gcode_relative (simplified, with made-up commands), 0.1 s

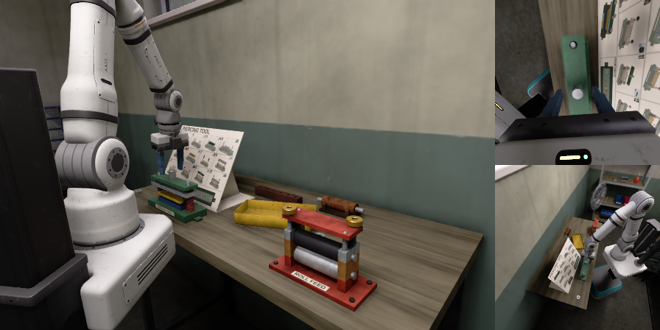R 418 4 148, 7 11 -99, 82 -57 0, 57. Base. Camera -494 -453 402, 95 20 -25, 20 -98 -5

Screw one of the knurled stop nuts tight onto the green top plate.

G91 G1 X4.4 Y8.4 Z5.3 A0.0 B-0.1 C0.5 S56.6
